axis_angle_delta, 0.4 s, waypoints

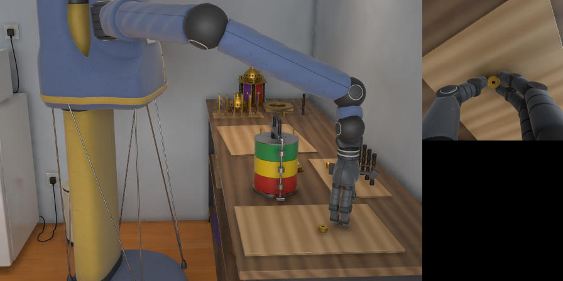R 877 -591 31, 0 -1 -100, -33 -94 1, 18, tips 0 -22 177, 15 20 178, -15 17 178. Base. Camera 753 -2024 677, -17 94 -29, 98 18 0

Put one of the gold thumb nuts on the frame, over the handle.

position: 0.0 0.0 0.3; gripper: 0.1; thumb: 0.0 0.7 -0.2; index: 0.0 -0.5 -0.1; middle: 0.0 -0.2 -0.1
base: 0.0 0.0 0.0
